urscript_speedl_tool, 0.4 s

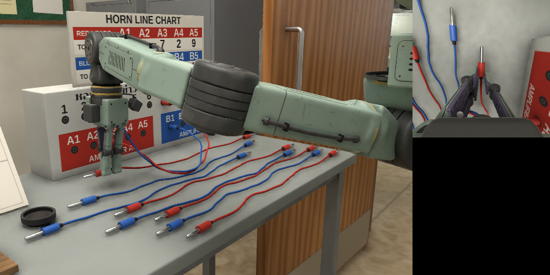R -213 278 848, -4 100 -4, -72 0 69, 12. Base. Camera 324, 0 25 97, 100 1 0

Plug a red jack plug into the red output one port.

speedl(in_tool([0.011, 0.012, -0.193, -0.03, 0.00, 0.62]), a=5)
rq_move(255)
set_base([0.000, 0.000, 0.000])
